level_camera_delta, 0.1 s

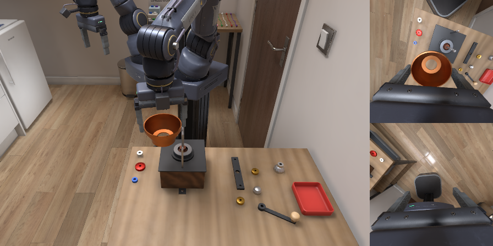R -341 372 970, 0 100 0, -79 0 61, 110. L -59 421 547, 0 100 1, 98 0 20, 101. Base. Camera 1500, 0 61 80, 100 0 0

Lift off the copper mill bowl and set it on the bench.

R500500500 L468548464499471500492 B500500500
